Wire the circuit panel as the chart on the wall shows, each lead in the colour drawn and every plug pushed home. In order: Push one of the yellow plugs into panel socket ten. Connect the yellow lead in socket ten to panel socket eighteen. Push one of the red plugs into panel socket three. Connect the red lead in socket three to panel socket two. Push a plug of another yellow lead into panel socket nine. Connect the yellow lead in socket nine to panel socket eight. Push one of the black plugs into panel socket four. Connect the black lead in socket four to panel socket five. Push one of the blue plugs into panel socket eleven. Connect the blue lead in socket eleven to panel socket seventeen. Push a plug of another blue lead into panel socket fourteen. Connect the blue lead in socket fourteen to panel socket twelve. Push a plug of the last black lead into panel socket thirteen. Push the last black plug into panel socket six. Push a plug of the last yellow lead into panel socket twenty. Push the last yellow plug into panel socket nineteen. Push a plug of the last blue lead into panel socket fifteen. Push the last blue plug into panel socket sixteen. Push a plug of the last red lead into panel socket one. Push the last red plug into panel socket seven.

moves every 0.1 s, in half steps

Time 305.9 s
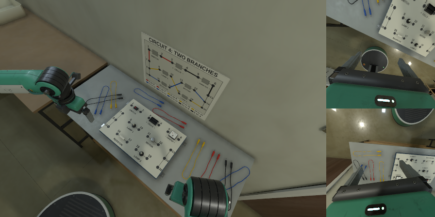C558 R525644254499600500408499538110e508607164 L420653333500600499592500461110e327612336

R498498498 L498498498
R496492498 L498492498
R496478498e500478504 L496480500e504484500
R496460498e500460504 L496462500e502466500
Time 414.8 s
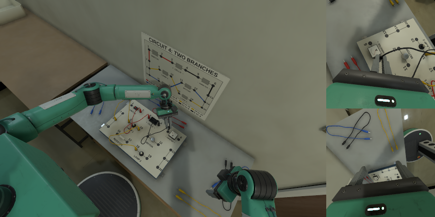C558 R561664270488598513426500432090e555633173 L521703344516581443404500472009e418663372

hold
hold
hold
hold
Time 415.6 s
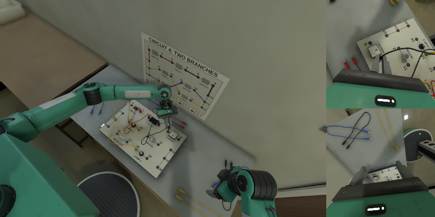C558 R561664270488598513426500432090e555633173 L521703344516581444404500472009e418663372

L492524510494500498500
L494526508
L498518502
L500512496
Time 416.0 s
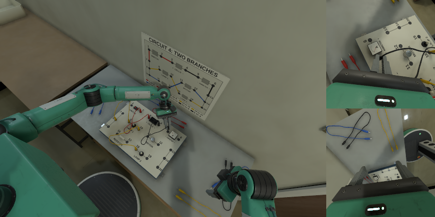C558 R561664270488598513426500432090e555633173 L521708346517579441404500472009e418666371

L500508492
L500506492
L500504492
L498502498
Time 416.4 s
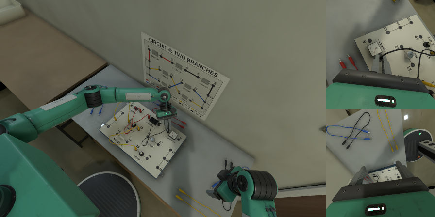C558 R561664270488598513426500432090e555633173 L521710344517579441404500472009e418667371

L496504500
hold
L496502500
hold
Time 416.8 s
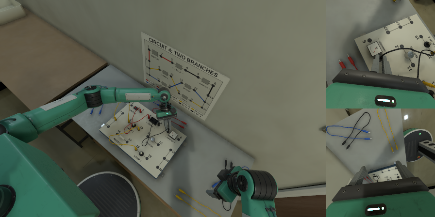C558 R561664270488598513426500432090e555633173 L521711344517579441404500472009e418667371

hold
hold
hold
L498508500498500498500
L498514500496500498500
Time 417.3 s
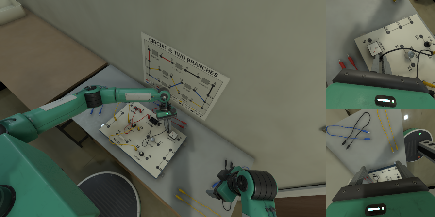C558 R561664270488598513426500432090e555633173 L521711344517579441404501473009e418668371

L498518498496498498500
L498518498
L498522498502500500500
L498524498
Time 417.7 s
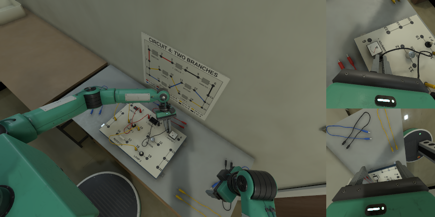C558 R561664270488598513426500432090e555633173 L521712344519577439404501472010e417669370

hold
hold
L498512500
L496506500502498502500
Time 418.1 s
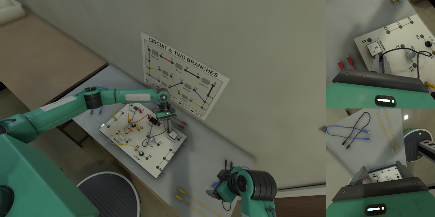C558 R561664270488598513426500432090e555633173 L521712344518577439404501472010e418669370

L496504502
L496504502500500500500
hold
hold
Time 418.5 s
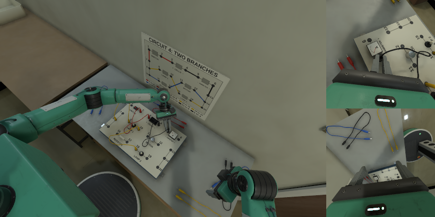C558 R561664270488598513426500432090e555633173 L521712344518576438404501472010e417669370

L498502500496500498500
L498504500490500496500
L498508500
L498514498
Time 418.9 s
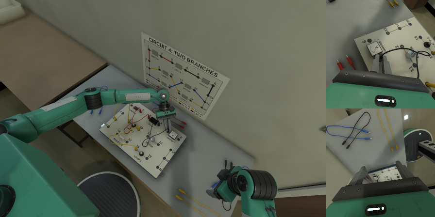C558 R561664270488598513426500432090e555633173 L521712345519573434404501472010e417670369

L498520496
L500524494504498502500
hold
L498514496
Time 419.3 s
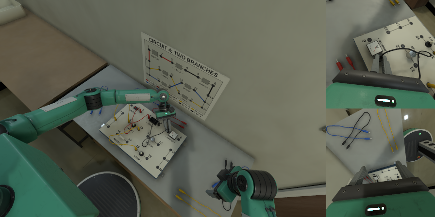C558 R561664270488598513426500432090e555633173 L521714345520573435404501472010e417671369

L498506498500500500500
L498498500498500500500
hold
hold
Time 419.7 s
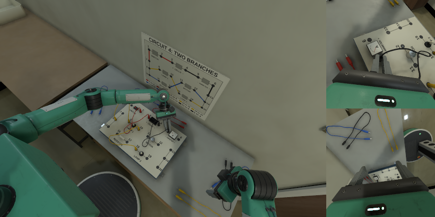C558 R561664270488598513426500432090e555633173 L521714345519573434404500472010e417671369

hold
hold
L498498500500500500512
hold
